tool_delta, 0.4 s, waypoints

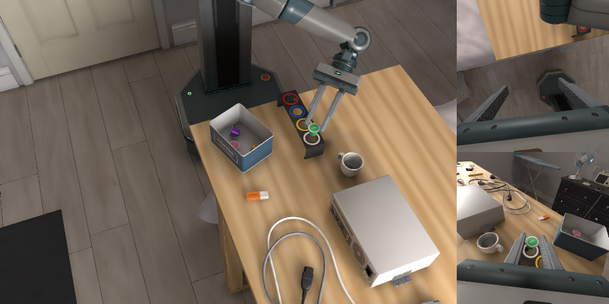R 215 1067 822, -44 55 -72, -85 0 52, 36. L 355 926 1192, 0 100 0, -97 0 -26, 128. Camera 1187, -2 83 56, 100 3 0

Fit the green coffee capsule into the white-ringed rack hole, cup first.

R492499505500502499495 L500501500500500500500
